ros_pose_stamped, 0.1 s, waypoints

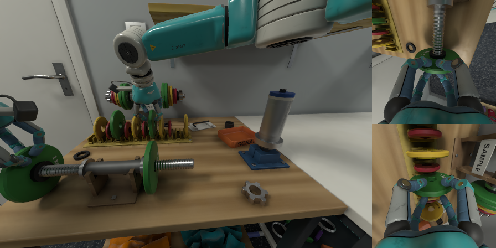R 604 -5 106, 43 -7 -90, 51 -80 30, 41, tips 0 -27 123, 27 0 123, 0 28 123, -27 0 123. L 426 230 102, 34 -4 -94, -77 -59 -25, 14, tips 0 14 121, 14 0 121, 0 -14 121, -14 0 121. Base. Head -14 24. Camera 167 -22 253, 89 -22 -40, -25 -97 0
right_pose: {position: {x: 0.6039, y: -0.0052, z: 0.1056}, orientation: {x: 0.928, y: 0.298, z: 0.200, w: 0.099}}
right_gripper: {position: 0.0411}
right_thumb: {thumb_x: 0.0000, thumb_y: -0.0268, thumb_z: 0.1229}
right_index: {index_x: 0.0275, index_y: 0.0000, index_z: 0.1235}
right_middle: {middle_x: 0.0000, middle_y: 0.0277, middle_z: 0.1233}
right_ring: {ring_x: -0.0269, ring_y: 0.0000, ring_z: 0.1228}
left_pose: {position: {x: 0.4265, y: 0.2301, z: 0.1019}, orientation: {x: -0.877, y: 0.450, z: -0.161, w: 0.060}}
left_gripper: {position: 0.0144}
left_thumb: {thumb_x: 0.0000, thumb_y: 0.0135, thumb_z: 0.1214}
left_index: {index_x: 0.0141, index_y: 0.0000, index_z: 0.1213}
left_middle: {middle_x: 0.0000, middle_y: -0.0142, middle_z: 0.1214}
left_ring: {ring_x: -0.0142, ring_y: 0.0000, ring_z: 0.1212}
base: {forward: 0.0000, left: 0.0000, turn_left: 0.000}
head: {pan: -0.248, tilt: 0.415}

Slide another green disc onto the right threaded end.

right_pose: {position: {x: 0.6036, y: -0.0053, z: 0.1060}, orientation: {x: 0.928, y: 0.298, z: 0.200, w: 0.098}}
right_gripper: {position: 0.0413}
right_thumb: {thumb_x: 0.0000, thumb_y: -0.0265, thumb_z: 0.1217}
right_index: {index_x: 0.0273, index_y: 0.0000, index_z: 0.1225}
right_middle: {middle_x: 0.0000, middle_y: 0.0276, middle_z: 0.1233}
right_ring: {ring_x: -0.0272, ring_y: 0.0000, ring_z: 0.1229}
left_pose: {position: {x: 0.4260, y: 0.2295, z: 0.1045}, orientation: {x: -0.876, y: 0.449, z: -0.167, w: 0.058}}
left_gripper: {position: 0.0002}
left_thumb: {thumb_x: 0.0000, thumb_y: -0.0036, thumb_z: 0.1111}
left_index: {index_x: -0.0129, index_y: 0.0020, index_z: 0.1014}
left_middle: {middle_x: 0.0010, middle_y: 0.0127, middle_z: 0.1023}
left_ring: {ring_x: 0.0118, ring_y: 0.0020, ring_z: 0.1031}
head: {pan: -0.238, tilt: 0.419}
